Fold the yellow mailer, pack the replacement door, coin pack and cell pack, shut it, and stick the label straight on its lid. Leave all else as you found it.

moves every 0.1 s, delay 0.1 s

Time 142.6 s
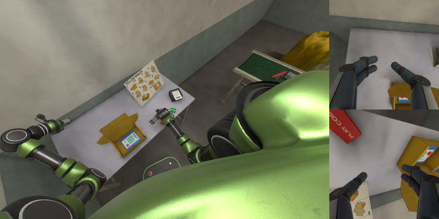C560 R482721355454589501462481410076t500453646i512546647m488545647e548656267 L347659313469586541575495566030t500524646i512477646m488477646e418650239

R556513515509472467500
R543517511506480475500
R525523507
R510530502502495494500
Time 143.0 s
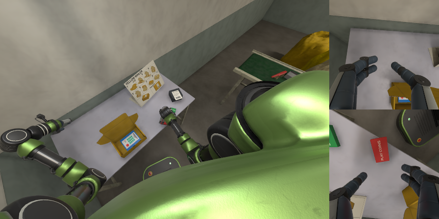C560 R498727359485599501485499401076t500453646i512546647m488545647e547656268 L347659313469586541575495566030t500524646i512477646m488477646e418650239

R503532500
R501524499
R501514499
hold
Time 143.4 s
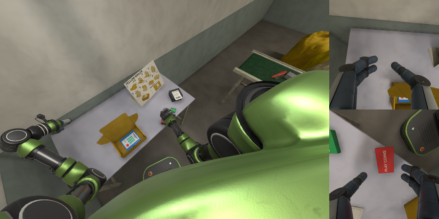C560 R500736360488599501488500401076t500453646i512546647m488545647e546656269 L347659313469586541575495566030t500524646i512477646m488477646e418650239

hold
hold
R505507495500501500500t500503500i500497500m500497500
R509515491i500498500m500498500
